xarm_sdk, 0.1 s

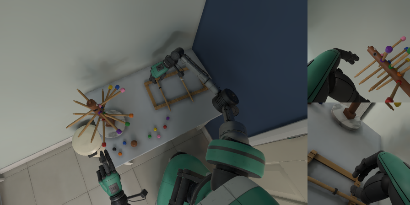R 458 -539 115, 1 1 -100, 77 63 2, 15, tips 15 32 124, 24 62 125, 7 62 126, -9 40 66, -21 38 59. L 516 -38 269, 71 -60 -37, -17 37 -92, 96, tips 15 12 123, 23 -106 124, 6 -106 125, -10 -40 66, -22 -39 60. Base. Camera 309 -76 1079, 12 -32 -94, -94 -33 -1
right.set_servo_cartesian([458.3, -538.7, 115.0, 179.1, -0.1, 129.2])
right.set_gripper_position(132)
right.move_thumb(15.1, 32.2, 124.4)
right.move_index(23.6, 62.2, 125.2)
right.move_middle(6.6, 62.0, 125.5)
right.move_ring(-9.5, 40.4, 65.6)
right.move_little(-21.0, 38.5, 59.4)
left.set_servo_cartesian([515.7, -37.9, 269.5, -112.0, 9.1, -134.2])
left.set_gripper_position(850)
left.move_thumb(15.1, 12.3, 123.0)
left.move_index(23.2, -105.6, 124.3)
left.move_middle(6.0, -106.2, 125.3)
left.move_ring(-10.1, -40.2, 66.5)
left.move_little(-21.6, -38.6, 59.8)
base.move(0.0, 0.0, 0.0)

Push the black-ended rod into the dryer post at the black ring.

right.set_servo_cartesian([456.7, -552.3, 80.6, 179.7, 0.2, 131.7])
right.move_thumb(15.0, 32.3, 124.4)
right.move_middle(6.6, 61.4, 125.5)
right.move_ring(-9.5, 40.4, 65.7)
right.move_little(-20.7, 38.5, 59.4)
left.set_servo_cartesian([515.8, -37.8, 269.4, -112.0, 9.1, -134.2])
left.move_thumb(15.1, 12.0, 123.1)
left.move_index(22.6, -105.7, 124.2)
left.move_middle(5.5, -106.2, 125.3)
left.move_ring(-10.1, -40.1, 66.8)
left.move_little(-20.6, -38.4, 59.8)
base.move(0.1, 0.0, 0.0)
